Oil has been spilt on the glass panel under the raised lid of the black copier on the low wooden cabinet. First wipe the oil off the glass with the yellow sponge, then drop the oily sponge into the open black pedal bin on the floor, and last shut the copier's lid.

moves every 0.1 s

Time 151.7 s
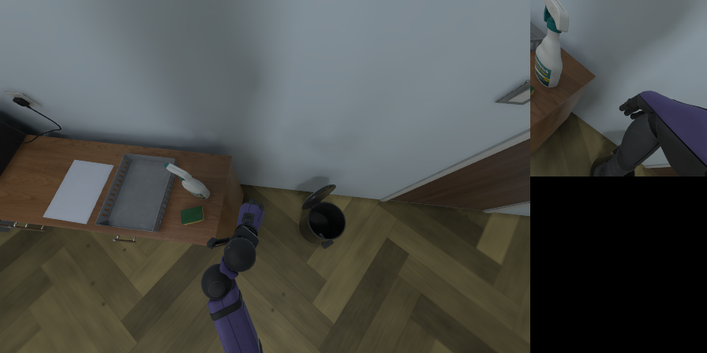C570 R483679279500600500512500599093t515490622i521603619m504605623r487605619l472601598e495648179

hold
R500497500e500497500
R500490500e500490500
R500482500e500483501
R500479500e499480502
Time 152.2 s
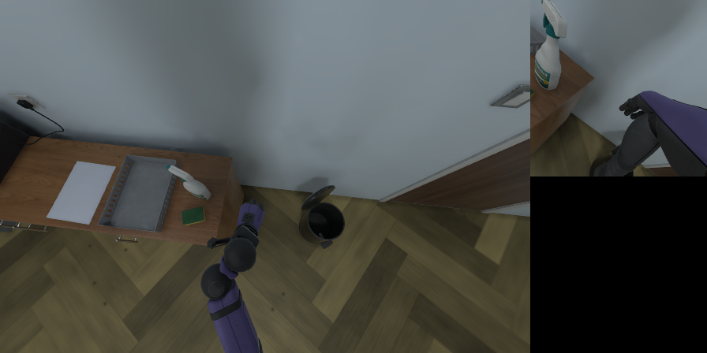C570 R483679279500600500512500599093t515490622i521603619m504605623r487605619l472601598e494649179

R499481500e500480500
R500487500e501485498
R500495500e501493498
hold
hold
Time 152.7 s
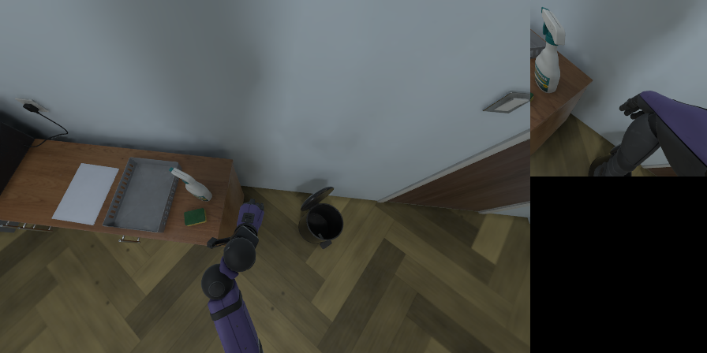C570 R483679279500600500512500599093t515490622i521603619m504605623r487605619l472601598e495648179

hold
R496506501t500502500i500498501m500498500r500498500l500498501
R491515502500499500500t500505500i500496501m500495500r500495500l500497502
R484527502500497500500i500496501m500495500
R477536503500497500500t500504500i500497501m500495500r500496500
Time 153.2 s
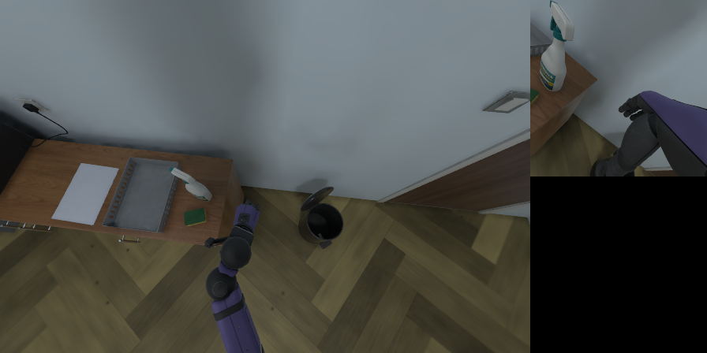C570 R478688280501600500510500600090t515495622i521599620m504600623r488601620l472599600e496648176

R469538504500496500500t500504500i500499500m500495500r500496500l500497501
R464536505501495500500t500504500m500495500r500496500l500497502
R458529505501494501500t500504500i500497501m500497500r500497500l500498501
R453522506500493501500t500501500i500499500m500499500
R449516508500492501500t500506501i500497501m500498500l500499501
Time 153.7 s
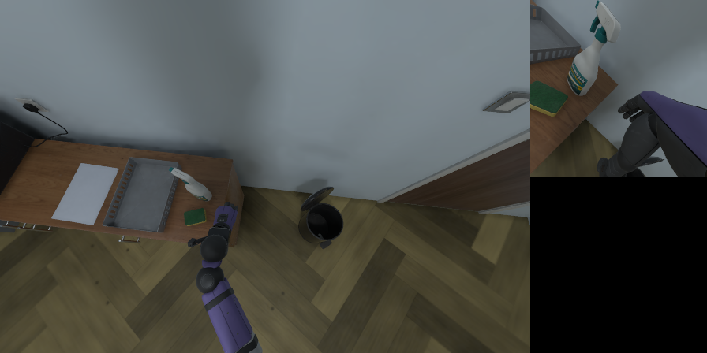C570 R455704283500600500499500600082t515499622i521597621m504595623r488596620l472596602e495648181

R448514507500492500500t500501500m500499500
R448514506500492500500t500505500i500497501m500499500
R448514507500492501500t500498499i500499500m500501500
R449515507500492501500
R451515506500492500500t500497500
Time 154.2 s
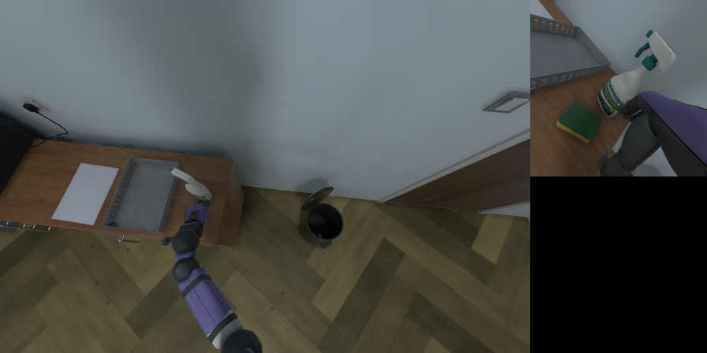C570 R427712286500600500484500599079t515501622i521595622m504595623r488596620l472595602e484648194

R460518505500494500500
R472520503500496501500
R485518501
R494513501501499500500
R499507500
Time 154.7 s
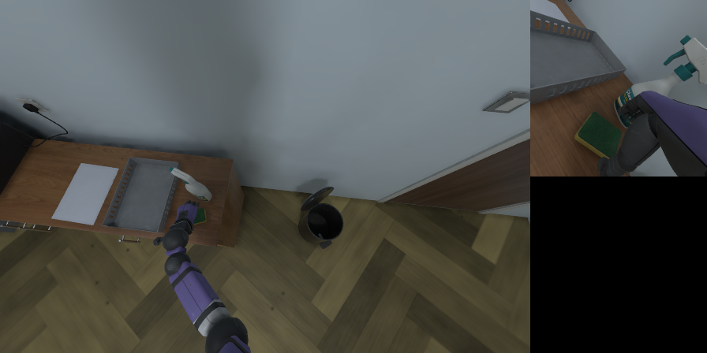C570 R416721288500600500478500598080t515500622i521595622m504595623r488596620l472595602e476646201

hold
hold
hold
R497505504
R493512507500499500500
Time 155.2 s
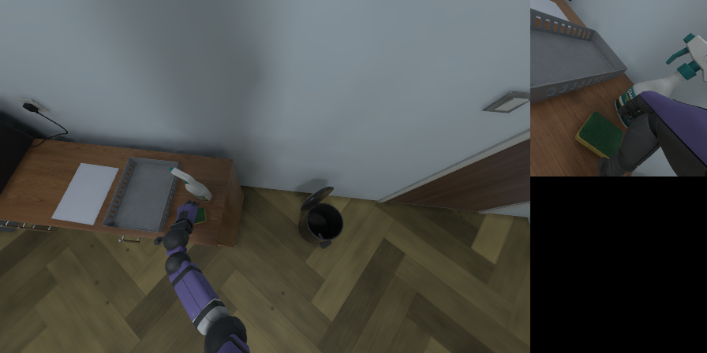C570 R415723289500600500478500598080t515500622i521595622m504595623r488596620l472595602e475645202

R490520508
R492526507500499500500
R495527504
R499524502
R501519500
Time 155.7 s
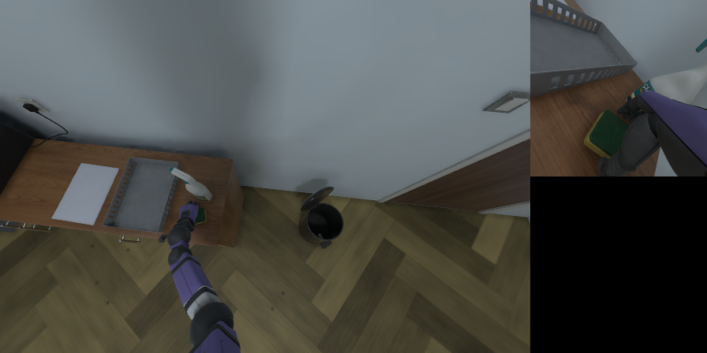C570 R412736291500600500477500597080t515500622i521595622m504595623r488596620l472595602e467642210

R500513500
R500507500
hold
hold
hold
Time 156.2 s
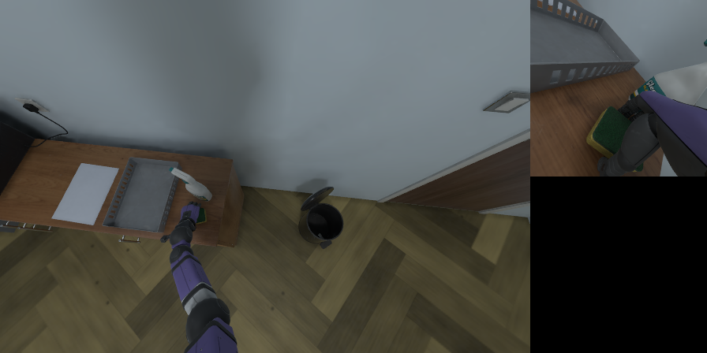C570 R412738291500600500477500597080t515500622i521595622m504595623r488596620l472595602e465640212

Rt500504500i500496501m500496500r500497500l501497501
Rt500512500i500488501m500488500r500489500l501490504
Ri500488501m500488500r500489500
Rt500510500i500488501m500488500r500489500l500492503
Rt500507500i500493500m500495500r500495500
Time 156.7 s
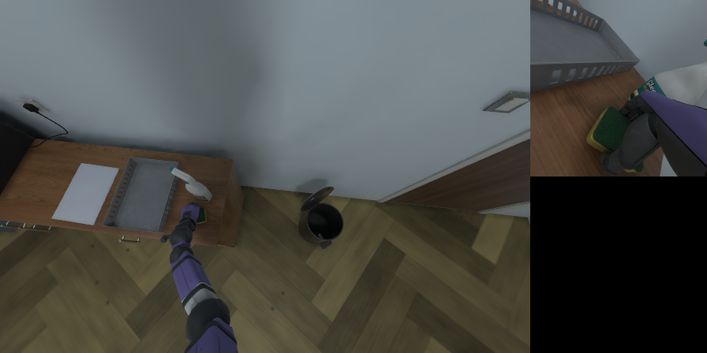C570 R412738291500600500477500597058t515510622i521582623m504582623r488583620l472584606e465640212

Rt500507500m500495500r500496500l500496501
Rt500507500i500498500m500496500r500496500l500496501
Rt500506499i500496500r500493500l500494501
Rt501524495i500486499m500491498r500493500l500494501
Rt503540487i499476496m500486496r500494500
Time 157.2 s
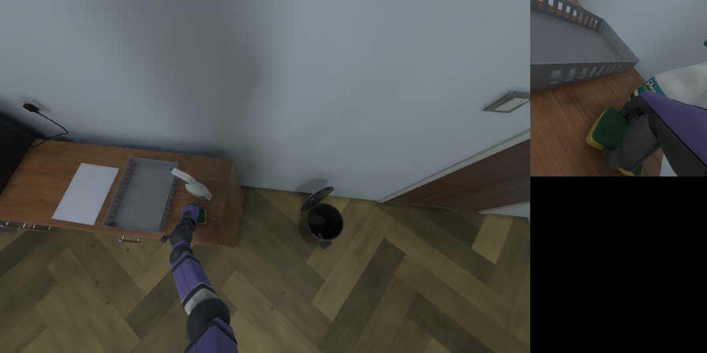C570 R412738291500600500477500597043t516518622i521576623m504577623r488577620l472577607e465640212

R500499500t503539487i499477496m500486497r500494499l500496501
R500494500t502525491i500484497r500493499l500495500
R500488500t500513496i500488498m500492499r500491500l500492500
R499478499501499501500t499506499i500491499m500494500r500490500l501492500
R498468498503497502500t499503500i500493500l501494500
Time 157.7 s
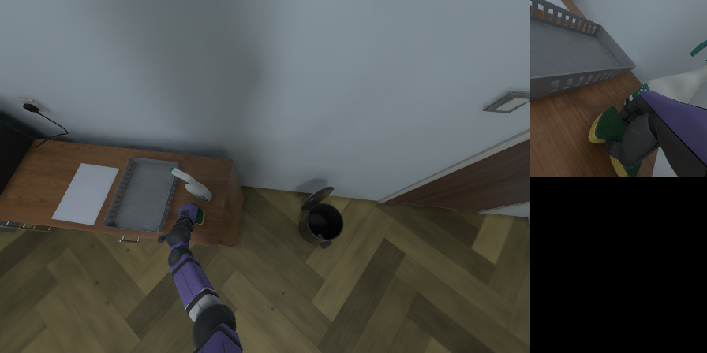C569 R412731291499600502476498597028t517526621i520569623m504569622r487568620l472568608e469642209

R498460495505493502500t498504500i500495500r500493499l501495500
R497455493507491503500t498505499m500496500r500494499
R496452492508491504500t498506499l500497500
R496451492508491505500t498507499i500496500r501495499
R495450492508491505500t499507499
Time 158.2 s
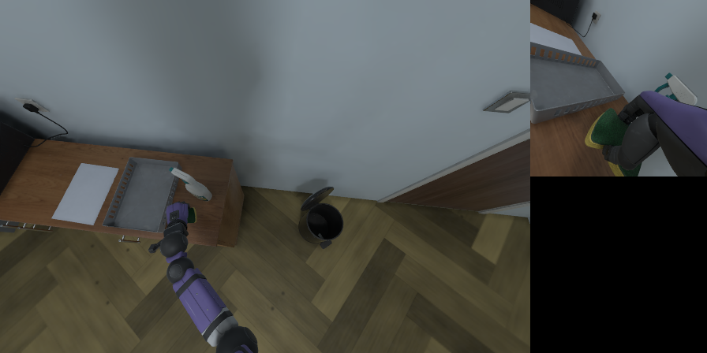C570 R410705288491599515461483591036t516517623i520570624m504568623r487565620l472564608e481647196

R495450492508492504500
R494451492508492504500l500498500
R495451492508492505500
R496451492508492505500t498509498
R495451492508492505500r500496500
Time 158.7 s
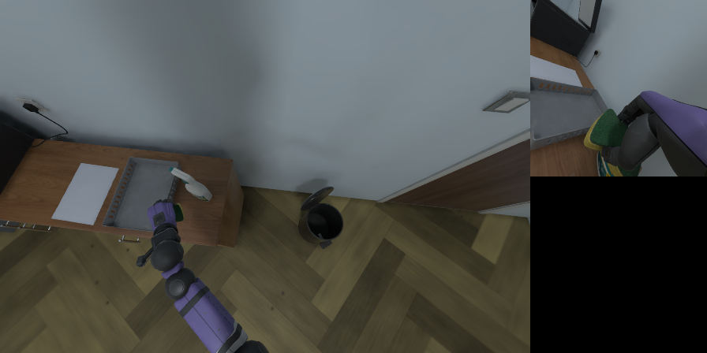C570 R407678283480594527450466580038t517515623i520569624m504567623r487564620l472563608e489648188

R495451492508492505500t498509499
R496452492507492504500
R495453492507493504500
R495457493507493504500
R497468495505494503500
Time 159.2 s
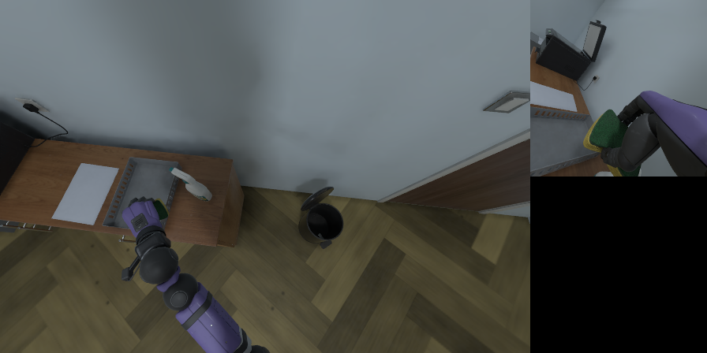C570 R404653280469588536443452567039t517513623i520569623m504567623r487563621l472563608e492648186

R498479497503497502500
R498490498
R499497499500499501500
hold
hold
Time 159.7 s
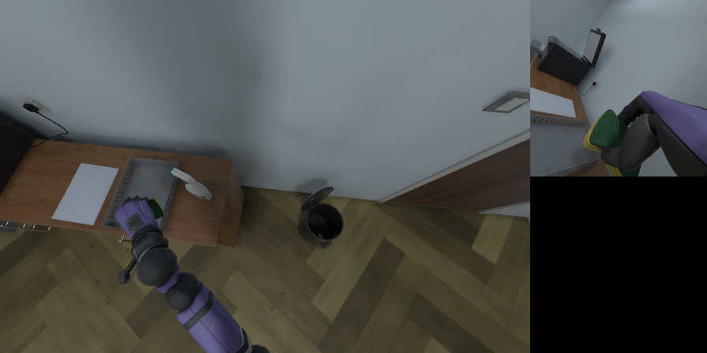C570 R403649279467587537442450565039t517513623i520569623m504567623r487563621l472563608e491648186

hold
B500502500
B500506500
B500512500
B500516500
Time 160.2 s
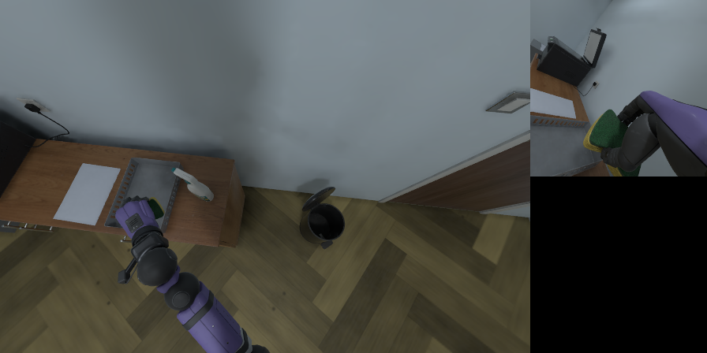C570 R403649279467587537442450565039t517513623i520569623m504567623r487563621l472563608e492648186

B500521500
B500525500
B500529500
B500533501
R500500500 B500538501
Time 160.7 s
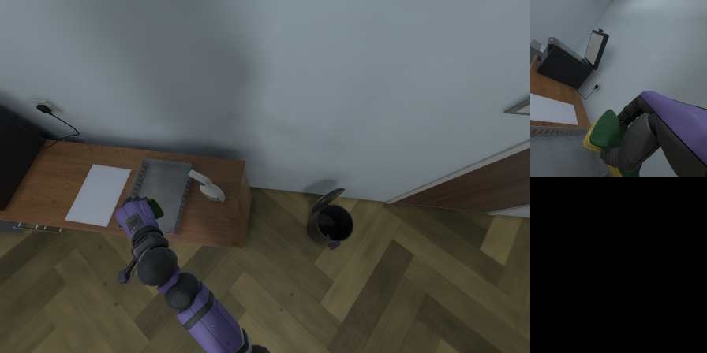C570 R403649279467587537442450565039t517513623i520569623m504567623r487563621l472563608e494648186

B500542500
B500545500
B500549500
B500553501
B500556501
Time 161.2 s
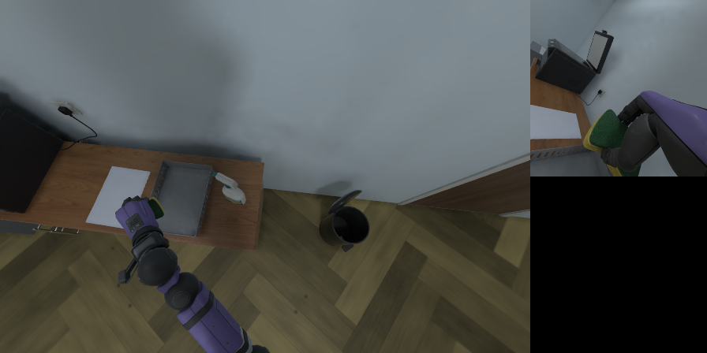C570 R404649279466587537442450565039t517513623i520569623m504567623r487563621l472563608e495648185

B500558500
B500561500
B500564501
B500566501
B500568500
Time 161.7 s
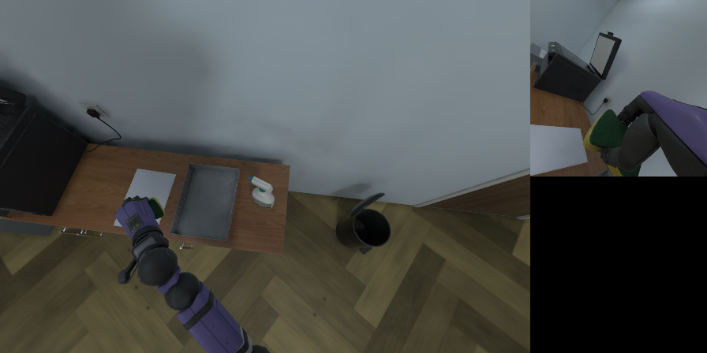C570 R404649279466587537442450565039t517513623i520569623m504567623r487563621l472563608e495648185

B500570500
B500572501
B500573501
B500574501
B500574500
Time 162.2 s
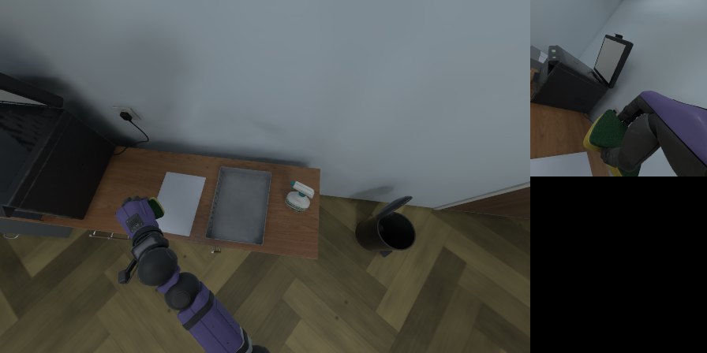C570 R404649279466587537442450565039t517513623i520569623m504567623r487563621l472563608e496648185

B501574500
B501575501
B500575501
B500574501
B500573500
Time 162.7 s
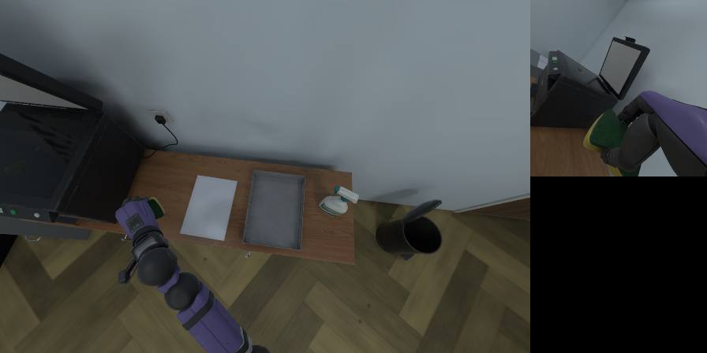C570 R404649279467587537442450565039t517513623i520569623m504567623r487563621l472563608e496648185

B500572500
R500500500 B501570501
B501569501
B500567500
B500565500
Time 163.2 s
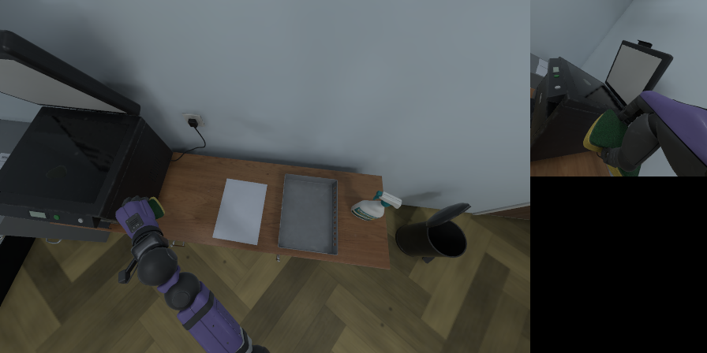C570 R403649279466587537442450565039t517513623i520569623m504567623r487563621l472563608e495648185

B501562501
B501559501
B500557500
B500554500
B501550501
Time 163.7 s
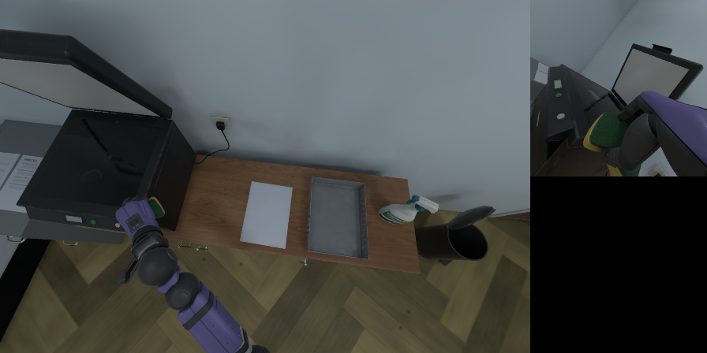C570 R403649279466587537442450565039t517513623i520569623m504567623r487563621l472563608e494648185

B501546501
B500543500
B500539500
B501535500
B501531500
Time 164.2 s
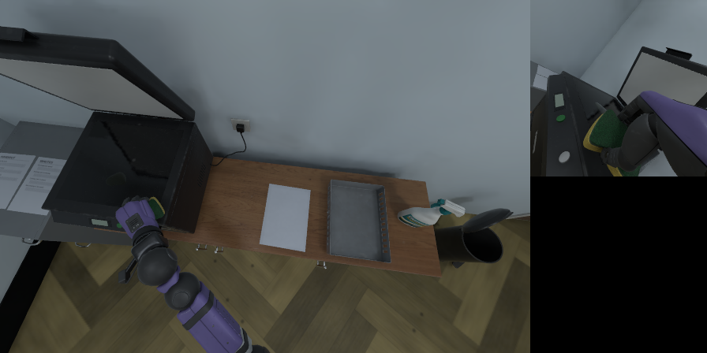C569 R404649279467587537442450565039t517513623i520569623m504567623r487563621l472563608e493648186

B500527500
B500522500
B500517500
B500513501
B500508501
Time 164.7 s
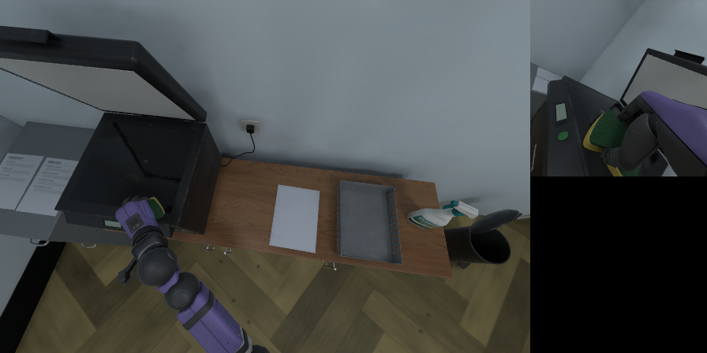C570 R403649279467587537442450565039t517513623i520569623m504567623r487563621l472563608e492648186

B500504500
hold
hold
hold
R494502508497500498500
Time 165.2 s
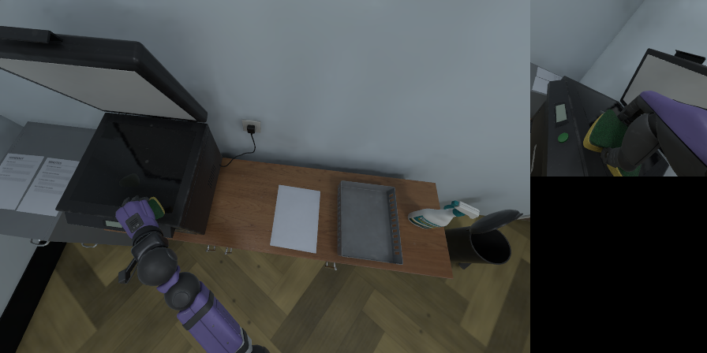C570 R403649279467587536442451565039t517513623i520569623m504567623r487563621l472563608e491648186

R487504517494500495500
R479505528491501492500
R475509534488501489500
R472509538488501488500
R473509538488501489500
